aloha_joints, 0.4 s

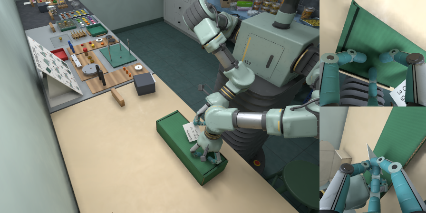R joints 118 -8 -121 117 -142 95 111, 482 37 187, 70 -13 -71, -69 14 -71, 1, tips 0 -8 146, 9 -3 145, 5 6 142. L joints 104 25 -122 98 -102 73 16, 505 128 81, 1 -1 -100, 85 -53 1, 30, tips 0 23 132, 20 -11 132, -20 -12 133. Torso joints 331. Base. Camera 891 365 805, -39 -58 -72, -82 58 -2
[1.808, 0.436, -2.126, 1.714, -1.774, 1.282, 0.271, 0.21, 0.000, 0.023, 0.132, 0.020, -0.011, 0.132, -0.020, -0.012, 0.133, 2.068, -0.131, -2.108, 2.039, -2.471, 1.650, 1.941, 0.00, 0.000, -0.008, 0.146, 0.009, -0.003, 0.145, 0.005, 0.006, 0.142, 0.331, 0.000, 0.000, 0.000]

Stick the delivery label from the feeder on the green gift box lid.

[1.791, 0.431, -2.130, 1.699, -1.769, 1.279, 0.259, 0.25, 0.000, 0.027, 0.136, 0.024, -0.011, 0.135, -0.020, -0.012, 0.133, 2.026, -0.134, -2.157, 2.054, -2.536, 1.653, 1.987, 0.24, 0.001, 0.012, 0.134, -0.031, -0.012, 0.109, 0.025, -0.014, 0.118, 0.331, 0.000, 0.000, 0.000]
